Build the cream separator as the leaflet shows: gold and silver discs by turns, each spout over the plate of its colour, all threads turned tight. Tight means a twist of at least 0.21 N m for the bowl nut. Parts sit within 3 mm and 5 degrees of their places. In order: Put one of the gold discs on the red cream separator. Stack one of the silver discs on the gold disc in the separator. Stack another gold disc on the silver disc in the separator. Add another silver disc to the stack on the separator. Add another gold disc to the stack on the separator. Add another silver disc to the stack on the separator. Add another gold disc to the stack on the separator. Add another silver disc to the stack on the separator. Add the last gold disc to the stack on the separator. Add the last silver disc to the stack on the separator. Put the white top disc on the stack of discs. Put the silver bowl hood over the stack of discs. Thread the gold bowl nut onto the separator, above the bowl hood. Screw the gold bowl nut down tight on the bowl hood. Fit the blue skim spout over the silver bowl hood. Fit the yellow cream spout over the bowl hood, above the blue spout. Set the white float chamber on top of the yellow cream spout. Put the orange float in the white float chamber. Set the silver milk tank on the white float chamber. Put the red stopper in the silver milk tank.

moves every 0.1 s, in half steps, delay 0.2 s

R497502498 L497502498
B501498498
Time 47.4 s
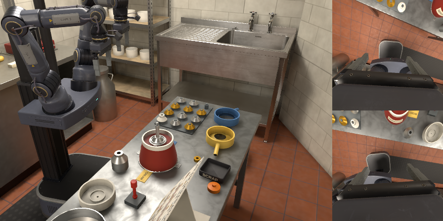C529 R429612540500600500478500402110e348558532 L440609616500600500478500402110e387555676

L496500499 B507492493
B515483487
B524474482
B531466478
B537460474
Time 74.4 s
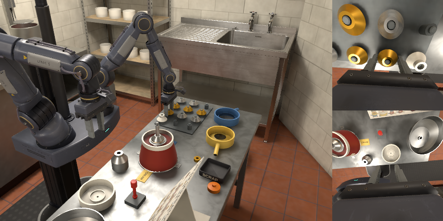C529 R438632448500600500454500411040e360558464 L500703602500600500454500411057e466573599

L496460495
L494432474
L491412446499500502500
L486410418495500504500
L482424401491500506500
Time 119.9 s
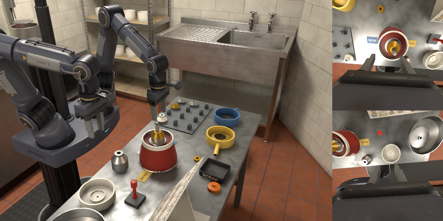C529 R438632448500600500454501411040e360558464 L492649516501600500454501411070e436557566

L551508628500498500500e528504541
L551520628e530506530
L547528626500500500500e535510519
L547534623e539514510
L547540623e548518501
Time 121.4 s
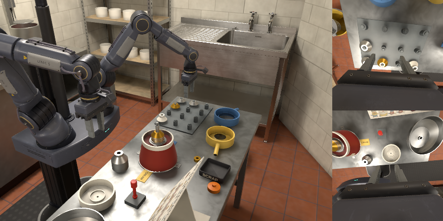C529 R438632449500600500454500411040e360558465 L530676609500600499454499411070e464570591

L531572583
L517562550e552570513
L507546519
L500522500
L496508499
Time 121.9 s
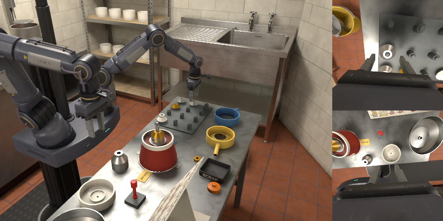C529 R438632449500600500454500411040e359558465 L539695630500600499454499411070e481590601

hold
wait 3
L498498499
L498498496
hold
hold
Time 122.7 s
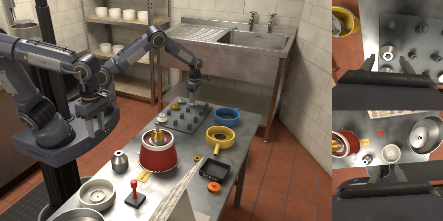C529 R438632449500600500454500411040e360558465 L539696630500600500454500411070e481590600

hold
L497514501
L497530501
L497536501
L497532498
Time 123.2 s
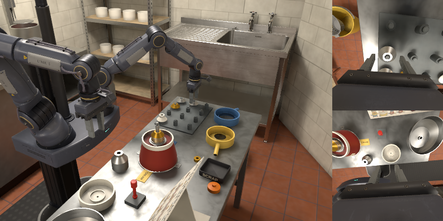C529 R438632449500600500454500411040e360558465 L539699630500600500454500411070e482592601

L497520498
hold
hold
L497500501500500500483
hold
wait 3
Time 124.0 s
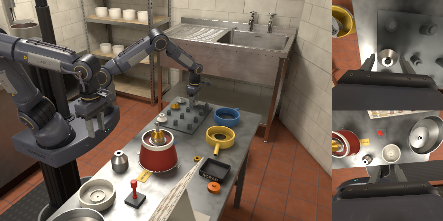C529 R438632449500600500454500411040e360558465 L539703630500600500454500411070e483594601

hold
hold
hold
L497482498500500500495
L494460491
L483438464
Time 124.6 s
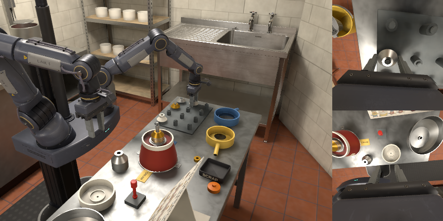C529 R438632449500600500454500411040e360558465 L539703630500600500454500411057e483593601

L470428434
L460428410499500502500
L452432393495500504500
L449440386492500504500
L450446382489500505500
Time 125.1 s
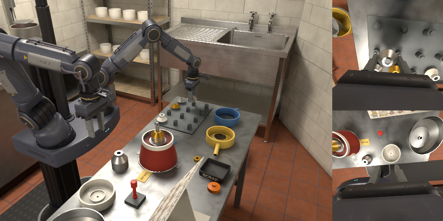C529 R438632449500600500454500411040e360558464 L532686614500600499454499411057e471576593

L448450380488500507500e464468461
L449454383487500508500
L448454378487500508500
L448456378488500507500
L445458374486500507500
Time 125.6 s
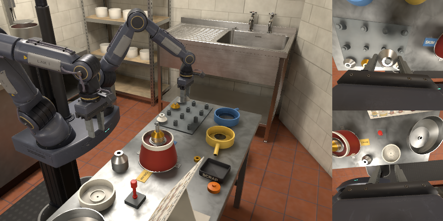C529 R438632448500600500454500411040e360558464 L519672583495599489454488412057e457565586

L448462378486500507500
L446466379487500508500
L446466377488500507500
L448470378489500505500
L446472379489500505500e501502452
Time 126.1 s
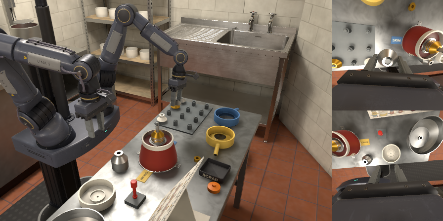C529 R438632448500600500454500411040e360558465 L507662553489597479456476414057e449560584

L446478379489500505500e504504445
L449484379491500503500
L450496384
L455510395497500501500
L468524433
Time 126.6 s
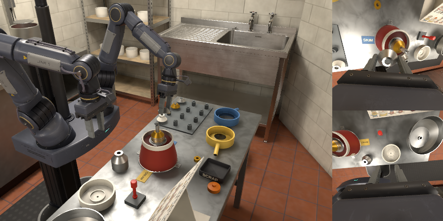C529 R438632448500600500454500411040e360558464 L493656520485594471457467416057e445559576

L484532470
L494522494
hold
L498502503
hold
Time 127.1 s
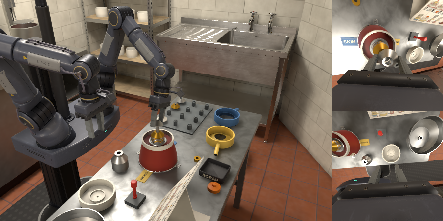C529 R438632448500600500454500411040e360558464 L487660504484594470457466416057e445561567

hold
hold
L499502504
hold
L499502504
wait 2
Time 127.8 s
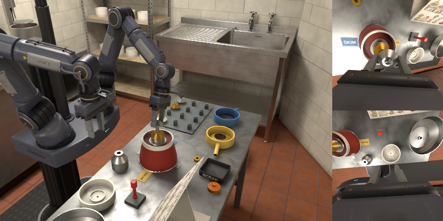C529 R438632448500600500454500411040e360558465 L487661504484594470457466416057e446561567

hold
L498518503
L497532501
L497528498
L497514498501500498500
L497508501513500492500
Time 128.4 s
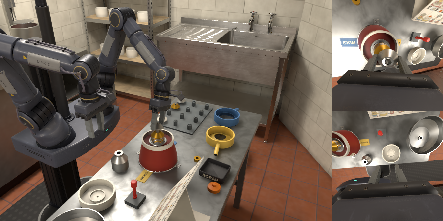C529 R438632448500600500454500411040e360558464 L487665504484594470457466416057e447562565

L499510504526500486500
L501514506534500482500
L502522508534500482500
L500530507527500485500
L500532507518500488513e495528436
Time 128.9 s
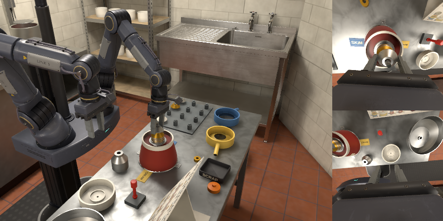C529 R438632448500600500454500411040e360558464 L487669504495600491454490412057e441563554

L499520504508500496500
hold
L498504503500500500500
hold
hold
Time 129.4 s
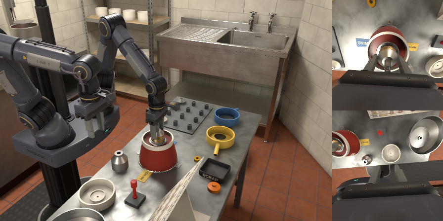C529 R438632448500600500454500411040e360558465 L487673505500600500454500411061e439565547

hold
hold
L499480502
L498454503
L499424512
L502410526
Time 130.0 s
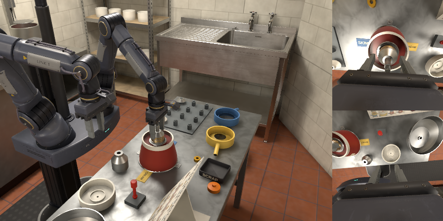C529 R438632448500600500454500411040e360558465 L487669505500600500454500411070e438563550

L509420562
L517444596
L521474623
L524496632
L523512634e512496549
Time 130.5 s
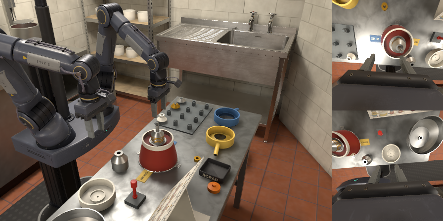C529 R438632448500600500454501411040e360558464 L490652520500600500454500411070e434557565

L522520631
L522528628
L524534629
L522538628
L520540624
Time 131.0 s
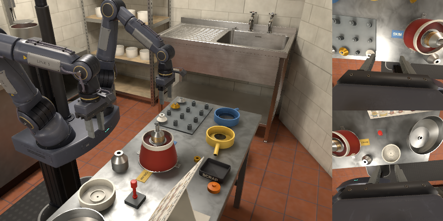C529 R438632448500600500454500411040e360558464 L498657558500600499454499411070e435555587

L520546624
L523550624
L521554618
L520558620
L518562616
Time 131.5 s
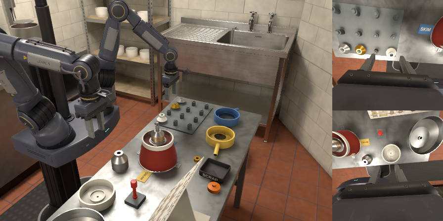C529 R438632448500600500454500411040e360558464 L504670591500600499454499411070e443558592

L519568612
L517578603
L514582587
L506570552e570556507
L500552522
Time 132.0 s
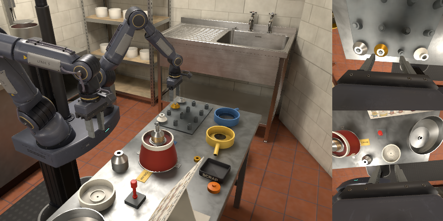C529 R438632449500600500454500411040e360558464 L509687617500600500454500411070e459567595

L498528503
hold
hold
hold
hold
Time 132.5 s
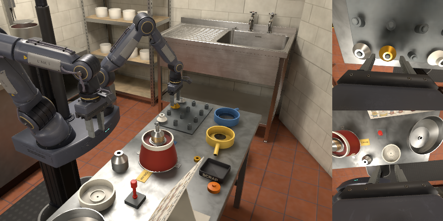C529 R438632449500600500454500411040e360558465 L510696621500600500454500411070e467574598

hold
L498500499
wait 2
L497500501
hold
L497504501
L497516501
L497528501
L497534501
L499534502
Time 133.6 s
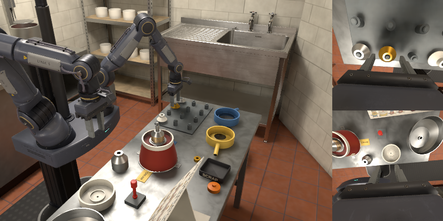C529 R438632449500600500454500411040e360558464 L510698621500600500454500411070e468575598

L497522501500498500500
hold
L498500499500500500500
L497500501500500500483
L497502501
hold
